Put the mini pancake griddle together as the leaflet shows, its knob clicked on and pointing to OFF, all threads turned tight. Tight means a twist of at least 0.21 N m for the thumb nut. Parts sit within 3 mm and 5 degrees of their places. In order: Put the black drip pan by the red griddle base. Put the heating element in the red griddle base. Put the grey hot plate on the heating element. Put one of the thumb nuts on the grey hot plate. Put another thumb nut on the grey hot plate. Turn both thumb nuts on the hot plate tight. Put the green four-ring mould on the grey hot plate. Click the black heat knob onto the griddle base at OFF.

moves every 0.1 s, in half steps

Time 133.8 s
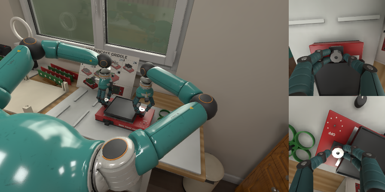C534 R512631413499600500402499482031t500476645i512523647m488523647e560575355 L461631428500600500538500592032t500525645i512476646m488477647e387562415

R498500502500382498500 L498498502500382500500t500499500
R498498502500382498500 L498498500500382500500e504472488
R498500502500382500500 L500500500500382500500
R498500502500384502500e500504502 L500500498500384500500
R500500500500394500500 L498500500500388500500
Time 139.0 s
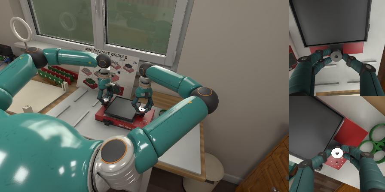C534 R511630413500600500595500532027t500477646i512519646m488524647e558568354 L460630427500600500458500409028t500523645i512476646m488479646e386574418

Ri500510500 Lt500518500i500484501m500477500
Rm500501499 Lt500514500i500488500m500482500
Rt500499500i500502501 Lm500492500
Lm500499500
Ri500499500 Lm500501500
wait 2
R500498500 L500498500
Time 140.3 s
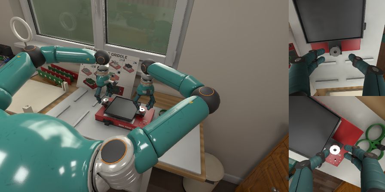C534 R514625413500600500595500532036t500473646i512526646m488526646e559567353 L458625427500600500458501409060t500539645i512462646m488461646e383572418

R563476513e511490477 L432464499
R587492516500498500500 L407470497
R602508518 L389478497e394482477
R608524521 L381482498
R606534521500498498500 L379482499
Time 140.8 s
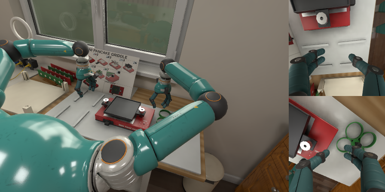C534 R537625418499600499595501533036t500473646i512526646m488526646e563569347 L432618426501600501458501409060t500539645i512462646m488461646e358567413

R593536517 L379484499
R571534512e504510499 L383486498
R547526509 L397488498
R527518506 L417488499
R514512504 L441494500
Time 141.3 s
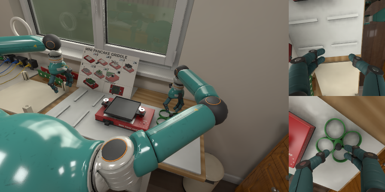C534 R554633421500600499594500533036t500473646i512526646m488526646e564572347 L404614426501600501458501409060t500539645i512462646m488461646e333567399

L462494501
L482498500
hold
L500500500
hold
hold
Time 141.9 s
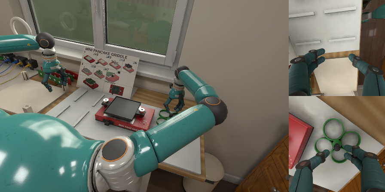C534 R555633421500600500594500533036t500473646i512526646m488526646e564572347 L397613426500600501458501409060t500539645i512462646m488461646e329567396

R500508498t500502500
R498516498t500507498i500496499m500496499
R498524498t500504500i500497500m500497500
R498530498t500505499i500496500m500496500
R498530498t500512496i500491498m500491498
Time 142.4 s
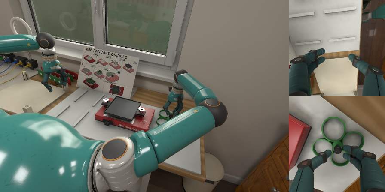C534 R555638421500600500594500533028t500478645i512523646m488523646e565574347 L397613426500600501458501409060t500539645i512462646m488461646e329567396

R498524500t500502500i500499500m500499500
R500516500t500496502i500501501
R500510500t500492502
Rt500496501m500502501
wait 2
Rt500505500i500495500m500495500
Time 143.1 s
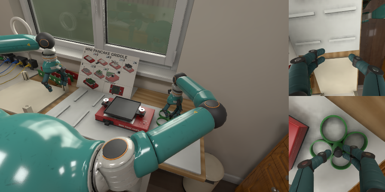C534 R555642421500600500594500533028t500477645i512522647m488522647e565576347 L397613426500600501458501409060t500539645i512462646m488461646e329567396

hold
Rt500505500i500495500m500495500
Rt500505500i500495500m500495500
Rt500505500i500495500m500495500
Rt500505500i500494500m500495500
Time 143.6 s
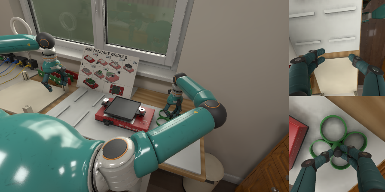C534 R555642421500600500594500533014t500484646i512515647m488515647e565576347 L397613426500600501458501409060t500539645i512462646m488461646e329567396

Rt500503499i500497499m500497499
Rt500509496i500493497m500493497
Rt500515493i500488495m500488495
Rt500516493i500488495m500488495
R500494500t500516493i500487495m500487495
R500486500
R500470500
R498450502
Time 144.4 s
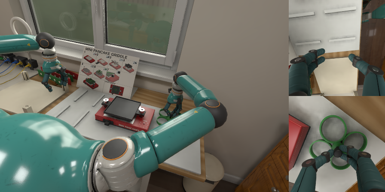C534 R555639421500600500594500533011t500486645i512514647m488514646e565575347 L397613426500600501458500409060t500539645i512462646m488461646e329567396

R488430500
R476416501
R458416500e488466502
R437426499e483464510
R417442499e479470517
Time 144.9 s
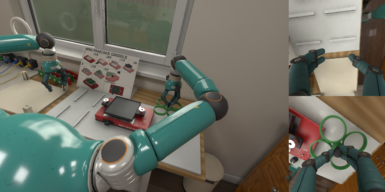C534 R546619421500600500594500533011t500486645i512514647m488514646e562567348 L397613426500600501458500409060t500539645i512462646m488461646e329567396

R405460499e479480523
R395474502e476484527
R389488501500500502500e471484532
R385496500
R387500499
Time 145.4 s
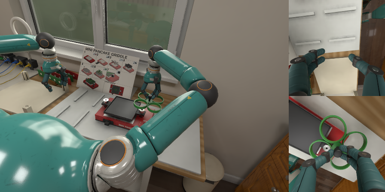C534 R517613420500600500594500533011t500486645i512514647m488514646e554562356 L397613426500600501458500409060t500539645i512462646m488461646e329567396

R389502499
R391508499e454492544
R403514499e454492540
R423520500
R447522501
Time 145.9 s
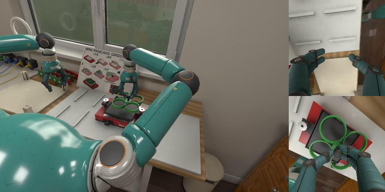C534 R489615420500600500594500533011t500486645i512514647m488514646e543561367 L397613426500600501458501409060t500539645i512462646m488461646e329567396

R470524500
R486516500
R494508499
hold
hold
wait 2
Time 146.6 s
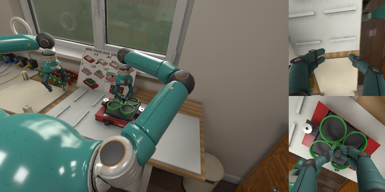C534 R485619420500600500594500533011t500486645i512514647m488514646e541562369 L397613426500600501458501409060t500539645i512462646m488461646e329567396

R502502500
R500508500500500498500
R500514500
R498516500500500498500
R500516500
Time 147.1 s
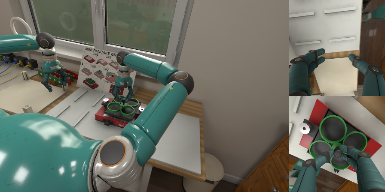C534 R485622420501600500594499533011t500486645i512514647m488514646e541563370 L397613426500600501458501409060t500539645i512462646m488461646e329567396

R500514500
R500510500
R500506500
hold
hold
